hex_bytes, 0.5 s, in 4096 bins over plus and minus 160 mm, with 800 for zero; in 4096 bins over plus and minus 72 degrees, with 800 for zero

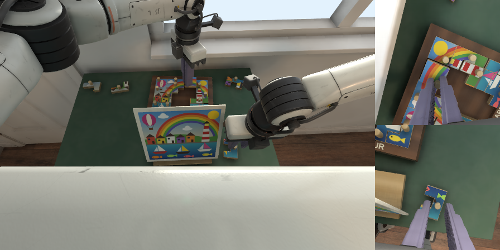R 148 473 187, -1 99 12, 100 0 6, 27. L 0 468 429, 0 100 -1, 49 0 -87, 10. Base. Head 0 62. Camera 524, 0 88 47, 100 0 0

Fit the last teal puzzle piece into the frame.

7FD801848800800800C9E8047F78258017FD811FFA800800800800800
